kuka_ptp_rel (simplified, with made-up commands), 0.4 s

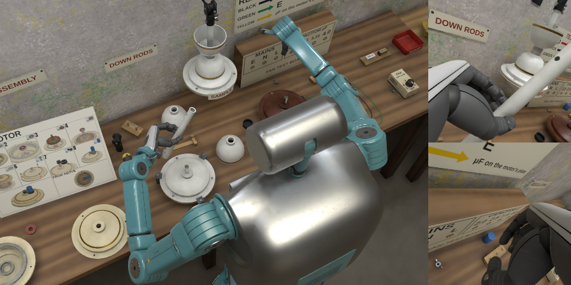R joints 62 27 -35 59 10 -93 68, 620 -407 1094, 0 0 -100, 48 -88 0, 13, tips 17 27 106, 17 67 108, 6 44 74. L joints 10 30 -9 111 75 -51 30, 457 128 1111, -2 -90 -44, -100 5 -7, 15, tips 15 -31 124, 21 -61 125, 4 -61 125. Torso joints 454. Base. Camera -373 444 2452, 47 -26 -84, -46 -89 1

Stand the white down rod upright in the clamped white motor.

R: PTP_REL {A1 0.01, A2 -0.01, A3 0.00, A4 -0.05, A5 0.00, A6 0.03, A7 -0.01}
L: PTP_REL {A1 -10.47, A2 -4.85, A3 6.20, A4 0.90, A5 16.19, A6 4.36, A7 -9.36}
L: GRIP(0.6)
